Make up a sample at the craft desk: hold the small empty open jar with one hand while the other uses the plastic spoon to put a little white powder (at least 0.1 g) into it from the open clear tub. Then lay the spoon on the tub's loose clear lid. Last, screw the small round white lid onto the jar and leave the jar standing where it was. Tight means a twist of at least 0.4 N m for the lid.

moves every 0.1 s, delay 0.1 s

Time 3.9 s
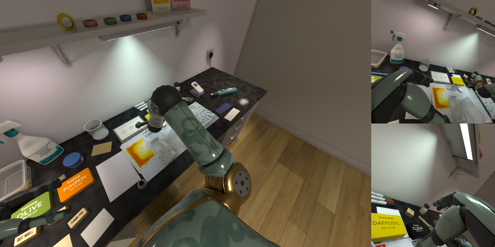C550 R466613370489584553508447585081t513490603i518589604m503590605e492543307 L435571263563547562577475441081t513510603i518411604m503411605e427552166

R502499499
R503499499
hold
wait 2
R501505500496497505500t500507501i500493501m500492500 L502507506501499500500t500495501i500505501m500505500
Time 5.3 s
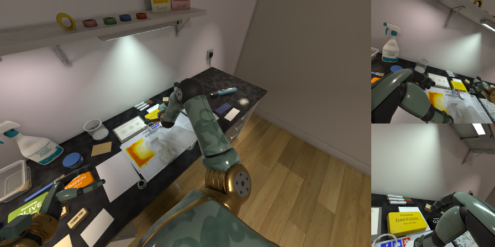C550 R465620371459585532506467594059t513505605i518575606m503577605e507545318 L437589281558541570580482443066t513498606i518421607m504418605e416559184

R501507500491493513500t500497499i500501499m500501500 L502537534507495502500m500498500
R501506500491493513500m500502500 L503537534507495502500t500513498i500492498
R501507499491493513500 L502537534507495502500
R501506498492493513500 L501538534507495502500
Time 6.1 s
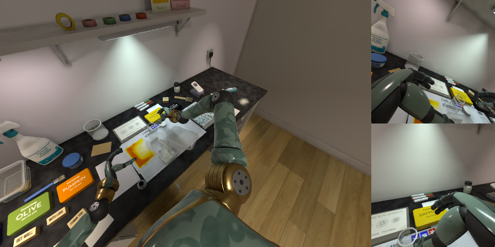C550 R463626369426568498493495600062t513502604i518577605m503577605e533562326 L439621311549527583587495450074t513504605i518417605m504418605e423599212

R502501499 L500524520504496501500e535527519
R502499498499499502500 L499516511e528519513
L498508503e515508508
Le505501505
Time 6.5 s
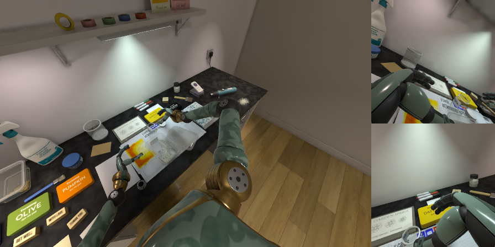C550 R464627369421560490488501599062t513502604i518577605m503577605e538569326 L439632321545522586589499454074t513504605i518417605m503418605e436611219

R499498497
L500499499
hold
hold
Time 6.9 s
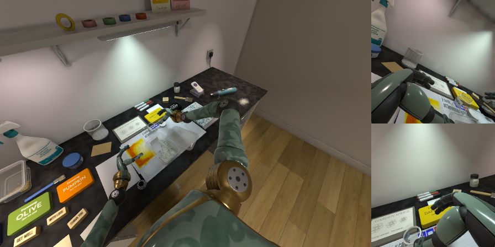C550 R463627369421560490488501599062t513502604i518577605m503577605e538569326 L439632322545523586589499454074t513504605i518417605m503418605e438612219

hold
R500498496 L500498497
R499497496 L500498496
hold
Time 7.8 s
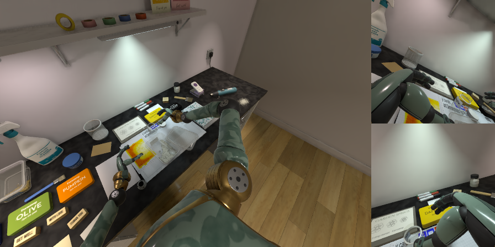C550 R463627369421560490488501599062t513502604i518577605m503577605e538569326 L439632321545523586589500454074t513504605i518417605m503418605e437611219

R486510495t500505500i500496500 L500499498
R483513494m500499500
R483513494t500506500i500496500m500498500
R486511495t500499500i500499500m500497500
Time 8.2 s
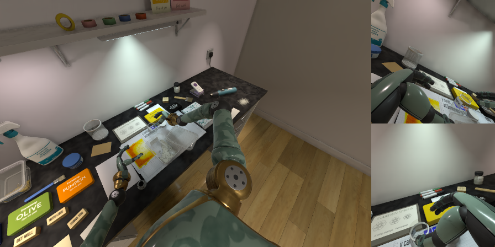C550 R457632367421560490488501599054t513508604i518573605m503575605e532571327 L439632321545523586589499454074t513504605i518417605m503418605e437611219

R489509496
R490507496t500497500
R492505496m500499500
hold
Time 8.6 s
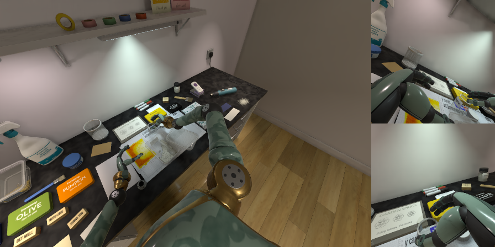C550 R452636366421560490488501599052t513507604i518571605m504572605e525574327 L439632321545523586589500454074t513504605i518417605m504418605e437611219

R499499498
Rt500504500i500496500m500497500
Rt500505500i500495500m500495500
Rt500505500i500495500m500495500
Rt500505500i500495500m500495500
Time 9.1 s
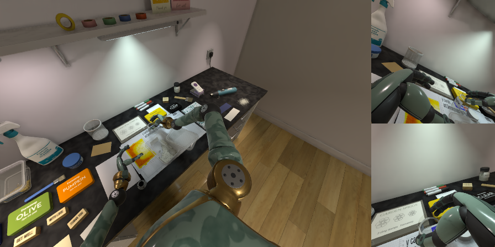C550 R451637366421560490488501599047t513510604i518569605m504570605e524574327 L439632321545523586589500454074t513504605i518417605m504418605e437611219

Rt500504500i500495500m500495500
Rt500504500i500495500m500495500
Rt500504500i500495500m500495500
Rt500504500i500498500m500495500
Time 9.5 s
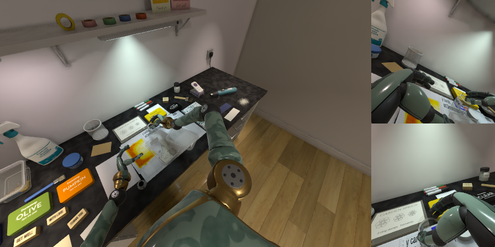C550 R451636366421560490488501599037t513514604i518563605m504564605e524574327 L439632321545523586589500454074t513504605i518417605m503418605e437611219

Rt500499500i500501500m500495500
Rt500503499i500498499m500499499
Rt500508499i500495499m500499499
Rt501513498i500492499m500498499
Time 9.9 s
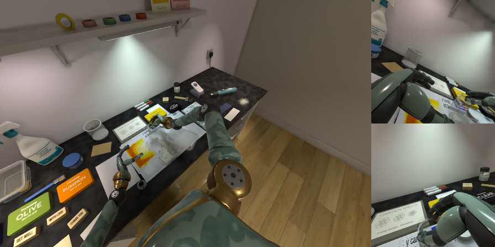C550 R451636366421560490488501599036t513514605i518562605m504561606e524574327 L439632321545523586589500454074t513504605i518417605m503418605e437611219

Rm500497499
Rm500496499
Rt500507499i499495499
hold
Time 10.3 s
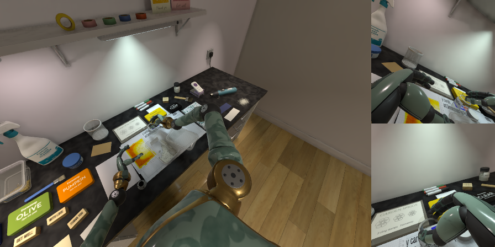C550 R451636366421560490488501599033t513516604i518561605m503562605e524574327 L439632321545523586589500454074t513504605i518417605m503418605e437611219

Rm500497499
hold
R500498498
R500491498
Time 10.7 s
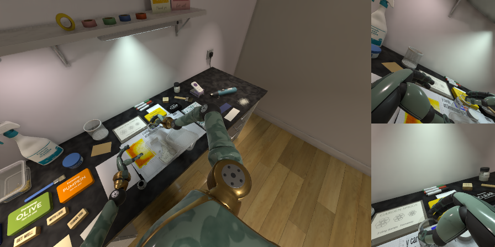C550 R451636366421560490488501599033t513515604i517561605m503561605e524574327 L439632321545523586589500454074t513504605i518417605m504418605e437611219

R500481497
R500473495
R499468493
R499470492
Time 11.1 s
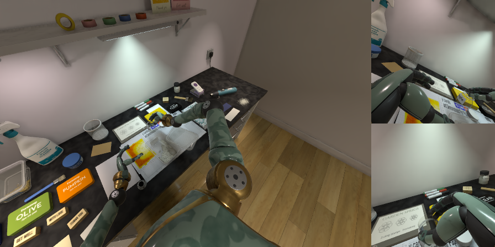C550 R451630366421560490488501599033t513515604i517561605m503561605e526569327 L439632321545523586589500454074t513504605i518417605m503418605e437611219

R499476493
R500486495
R500495497
hold
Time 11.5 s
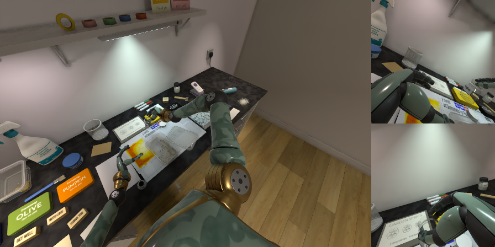C550 R451620364421560490488500599033t513515604i517561605m503561605e527560327 L439632321545523586589500454074t513504605i518417605m504418605e437611219

hold
hold
hold
R499498489501497500500t500510499i500494499
R498497479501494500500t501513497i500491498m500496499
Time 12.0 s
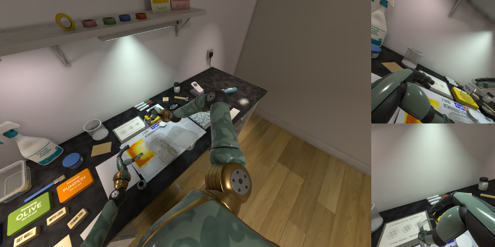C550 R451620364421560490488501599033t513515604i517561605m503561605e527560326 L439632321545523586589500454074t513504605i518417605m504418605e437611219

R496497469500490500500t501514497
R495497460500486500500i500490498m500495499
R494496454500484500500t501515497m501494499
R492497452500483500500t501516497i499489498
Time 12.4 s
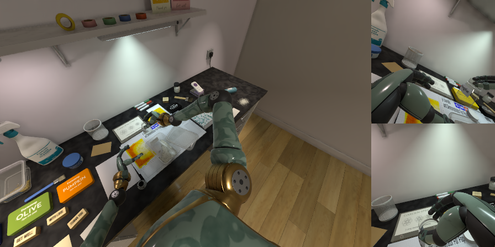C550 R449619351423560479474500597032t513516604i518561605m503561605e530559326 L439632321545523586589500454074t513504605i518417605m503418605e437611219

R487499453500484501500t501518496i499488497m501493498
R483501457500486501500t501519496i499487497
R484501465500490501500m500493498
R487501473500494501500t501516496i500489497m500494498 Lt500496500i500504500m500504500
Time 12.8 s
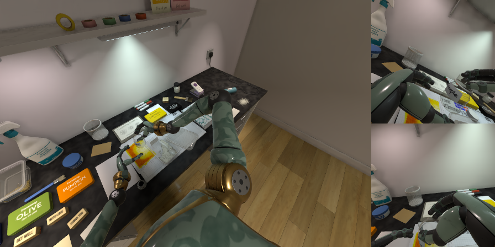C550 R444619332429560463453499588032t513516604i518561605m504561605e528559326 L439632321545523586589500454074t513504605i518417605m503418605e437611219

R489501477500497501500t501514497i500490498 Li500505500m500505500
R490500478500498500500i499491498m500495498 Lt500496500i500505500
R492500480m500495499 Lt500496500i500505500m500505500
R493499484 Lt500496500i500505500m500505500
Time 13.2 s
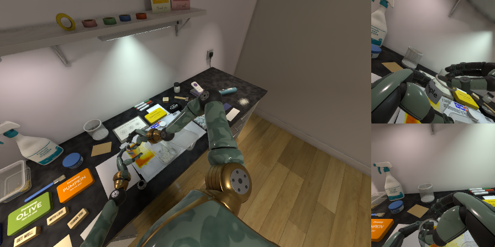C550 R439620321431559458448499585032t512516604i518560605m503561605e521559326 L439632321545523586589499454066t513500605i518422605m504422605e437611219

R496499490 Lt500496500i500505500m500505500
Lt500496500i500505500m500505500
Lt500496500i500505500m500505500
Lt500496500i500505500m500505500
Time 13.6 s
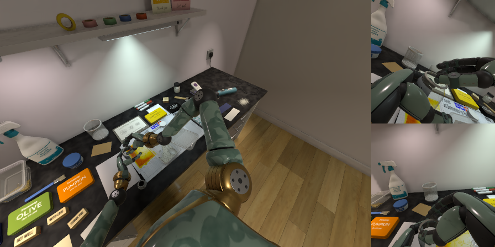C550 R437620317431559458447499585032t512516604i518560605m503561606e517558325 L439632321545523586589499454056t513496605i518428605m504427605e438611220

Lt500496500i500505500m500505500
Lt500496500i500505500m500505500
Lt500496500i500505500m500505500
Lt500496500i500501500m500505500
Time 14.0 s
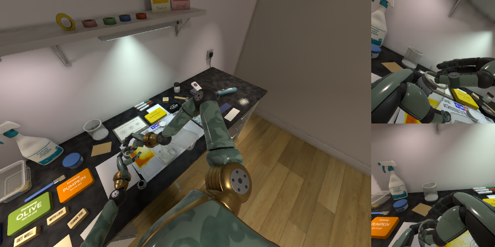C550 R437620317431559458447499585032t512516604i518560605m503561606e517558325 L439632321545523586589500454046t513491605i518434605m504433606e437611219

Lt500496500i500499500m500505500
Lt500496500m500505500
Lt500495500m500505500
Lt500495500m500506500
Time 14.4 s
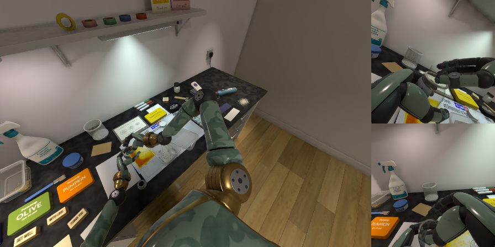C550 R437620317431559458447499585032t513516604i517560605m503561606e517558325 L439632321545523586589499454038t513487605i518434605m504439606e437611219

Lt500495500m500506500
Lt500495500m500500499
Lt500496499i500503500m500502499
Lt501489498i500508499m500505498
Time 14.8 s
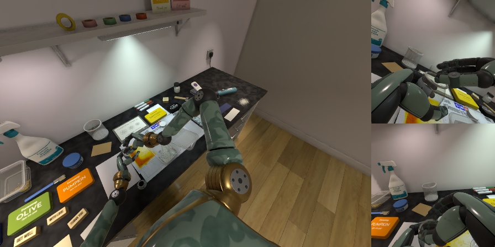C550 R437620317431559458447499585032t513516604i517560605m503561606e517558325 L439632321545523586589500454032t513483605i518434605m504443606e437611219

Lt501484495i500512498m500509497
Lt501484496i500511498
R500500499 Lt501484496i500510498m500509497
Rt500516497i500490498m501494498 Lm500509497
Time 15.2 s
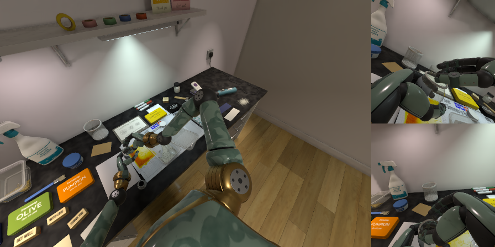C550 R437620317431559458447499585032t513516604i517560605m503561606e517558325 L439632321545523586589500454024t513478603i518439604m504444605e438611219

Rt500518496i500489497
Rt500520495i500487497m501493498
hold
Ri499488497
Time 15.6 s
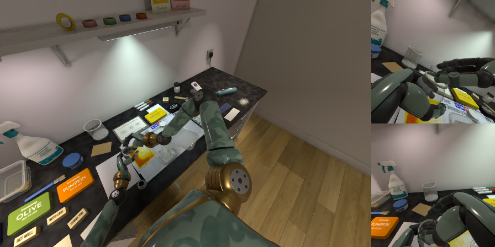C550 R437620317431559458447499585031t514516604i518559605m503560605e517558325 L439632321545523586589499454023t513478603i518440604m503444605e438611219

Rt500510498i499496499m500497499
R500501498t500499500i500504500m500499499
Rt500498500i500505501m500501500
Rt500497500i500506501m500502500
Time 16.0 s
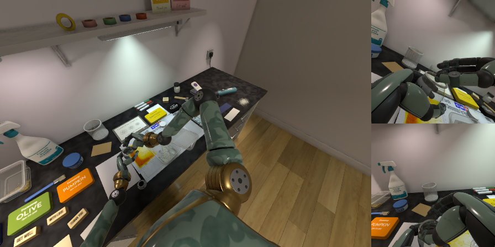C550 R437620317431559458447499585032t514515604i519558604m503561606e517558325 L439632321545523586589499454023t513478603i518440604m503445605e438611219

Rt500496500i499506501m500504500
Rt500492500i499510500m500509500
Rt499491500i499510500m500510500
Rt499494500
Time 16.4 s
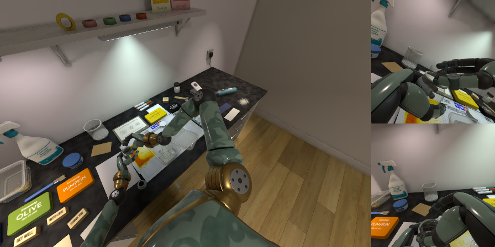C550 R436620317431559458447499585045t514510604i518567605m503567606e517558325 L439632321545523586589499454023t513478603i518440604m503445605e437611219

hold
hold
R501495499
R503489500
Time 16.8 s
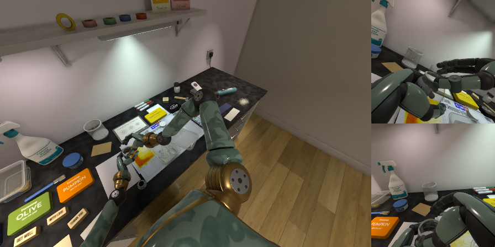C550 R437620317431559458447499585055t513505604i517573605m503573606e517558325 L439632321545523586589500454023t513478603i518440604m503445605e438611219

R505483501t500501500
R507479502501498499500
R509476504503495496500
R512474506505492493500
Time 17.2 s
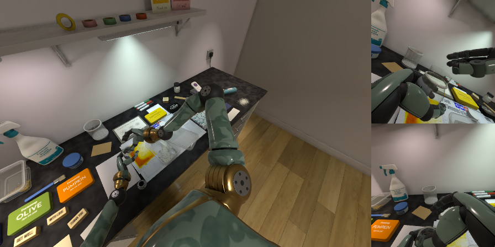C550 R439612319433561457445499584054t513506604i517573605m503573606e521553324 L439632321545523586589500454023t513478603i518440604m503445605e438611219

R513476506505492493500
R511482505504494495500
R506489503503496497500
hold
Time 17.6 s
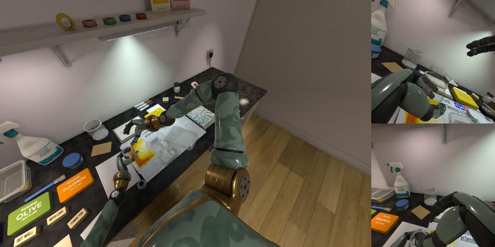C550 R444604322443569455437499578054t513506604i517573605m503573606e528543320 L439632321545523586589500454023t513478603i518440604m503445605e437611219

R501499499
hold
hold
Rt500499500i500501500m501499499
Rt500496501i499505501m501490497
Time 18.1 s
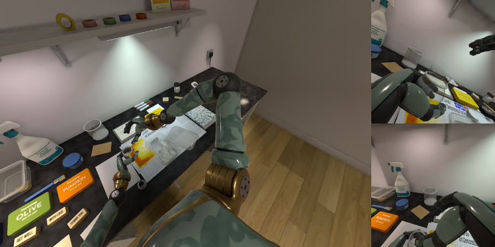C550 R444603322444570455436499577054t513506604i517573605m503573606e529542320 L439632321545523586589499454023t513478603i518440604m503445605e437611219

Rt500490500i497511500m501474484
Rt500486499i496514498m501468469
Rt500487498i496511497m501475466
Ri498506498m501488475
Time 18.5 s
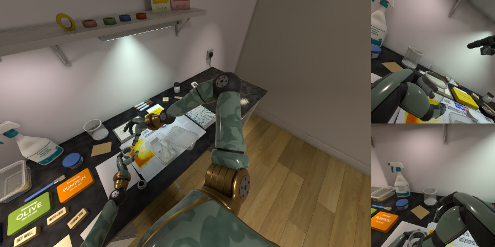C550 R444603322444570455436499577056t513496604i514585605m504544584e529543320 L439632321545523586589500454023t513478603i518440604m503445605e437611219

hold
Ri500501500m500498494
Rm500499495 Lt500486496
hold
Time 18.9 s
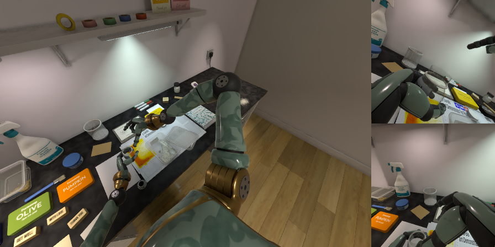C550 R444603322444570455436499577061t513490603i513589604m505537565e529543320 L439632321545523586589500454023t513478603i518440604m503445605e437611219

hold
hold
R501500498501499499500t500502501i500498501
R503502500504494498500t500515502i500485502
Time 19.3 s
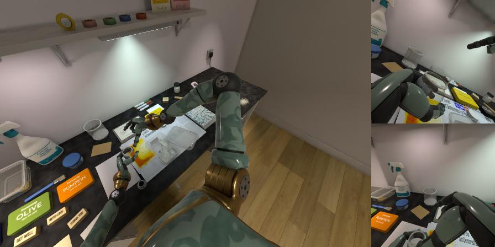C550 R444603322444570455436499577061t513489603i513589604m505536562e529543320 L439632321545523586589500454022t512477603i518440604m503445605e437611219

R505505503507488498500t500517502i500483502
R507507504508485497500 Lt502487497i499507499m501509496
R508507504509485497500t500509499i500491499
R508506504510485497500t500508499i500490499
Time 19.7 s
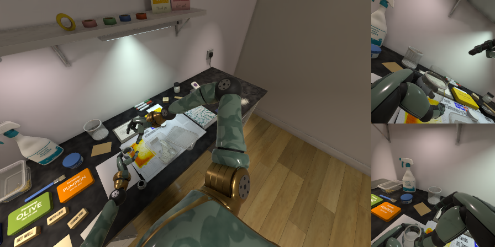C550 R447606324455576453424494564037t513505605i513573606m505536562e531547322 L439632321545523586589499454022t512478603i518440604m504445605e437611219

R507506503510485497500t500512500i500489500
R507506502509486497500t500511500i500488500
R507506503509486497500t500510500i500490500
R507506503509485496500t500509500i500495500
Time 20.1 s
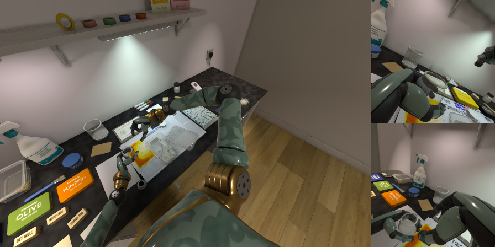C550 R450609326469584456411490544019t513517605i513560605m505536562e534553324 L439632321545523586589500454022t513478603i517440604m504445605e437611219

R507506503509485496500t500503500i500496500
R507506502509485497500t500504500
R507506501509485497500t500503499i500495499
R507506502510485497500t500502500i500499500
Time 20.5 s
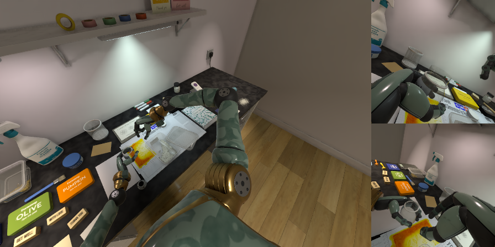C550 R453612329483591463403490521011t513523605i513555605m505536562e533557325 L439632321545523586589499454022t513478603i517440604m504445605e437611219

R507506502510485497500
R506506502509485497500
R507506502509485497500
R507506501509485497500
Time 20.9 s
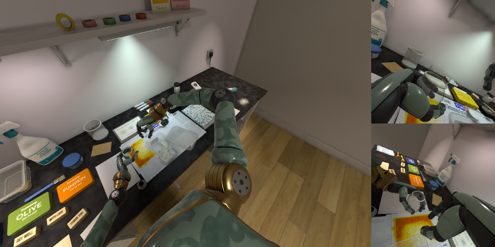C550 R456615331494596473400493497009t513524605i513554605m505536562e531558326 L439632321545523586589500454022t513478603i517440604m504445605e437611219

R507506501509485497500
R507507502509486496500
R508508502510486496500
R508508502510485497500
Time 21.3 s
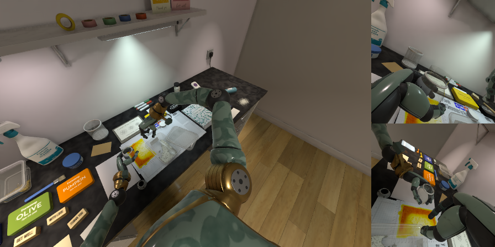C550 R459619333504599486403500474009t513524605i513554605m505536562e528559326 L439632321545523586589500454022t513478603i517440604m504445605e437611219

R509509503509485497500
R509511503509485497500
R509513502509485497500
R509515502509485497500
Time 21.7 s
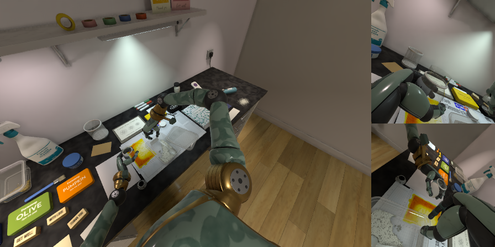C550 R463624335509600502412509453009t513524605i513554605m505536562e526559326 L439632321545523586589500454022t513478603i517440604m504445605e437611219

R509518503510485496500
R509519503510485496500
R509519503509486497500
R509518502508487498500
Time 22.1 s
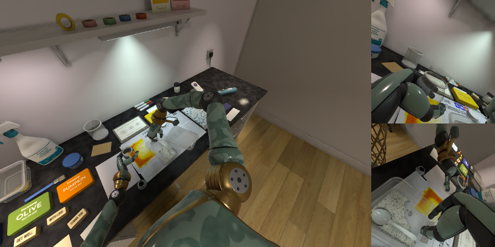C550 R467632338512598518426521437009t513524605i513554605m505536562e523561326 L439632321545523586589499454022t513478603i517440604m504445605e437611219

R508516501507489498500
R505509500504494498500
hold
R501499498501500500500
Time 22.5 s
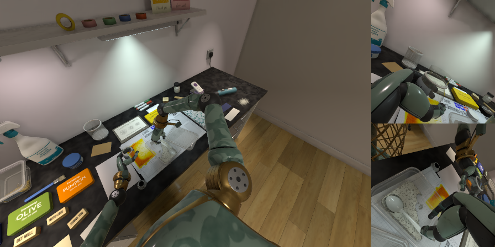C550 R469637340512596527435528429009t513524605i513554605m505536562e522563327 L439632321545523586589500454022t513478603i517440604m504445605e437611219

hold
R500499498500500500500
hold
hold
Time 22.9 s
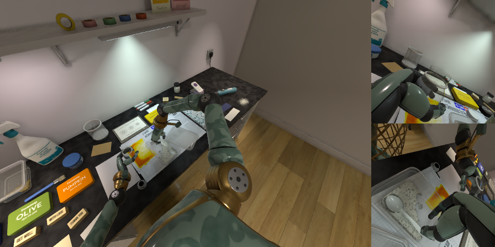C550 R469637340511595528435528429009t513524605i513554605m505536562e522563327 L439632321545523586589500454022t513478603i517440604m504445605e437611219

R502507499499500501500
R503514500499499501500
R503517500499498502500
R503518500498498502500
